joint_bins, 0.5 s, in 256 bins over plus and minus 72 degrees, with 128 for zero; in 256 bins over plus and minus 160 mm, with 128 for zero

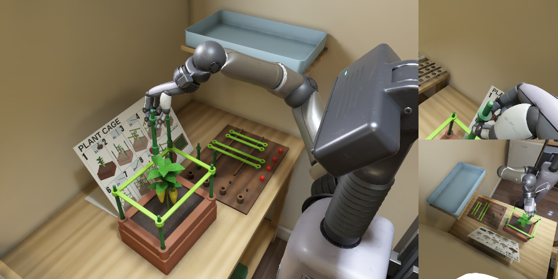R joints 119 48 99 98 -80 -74 62, 499 -47 1201, -4 47 -88, 100 7 -1, 1, tips 13 30 105, 14 50 105, 5 37 62, -8 30 55. Torso joints 737. Base. Camera 87 392 1657, 39 -65 -65, -85 -52 1

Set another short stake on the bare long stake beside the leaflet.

118 101 121 101 118 141 126 0 128 128 128 128 128 128 128 128 128 128 128 128 128 128 128 128
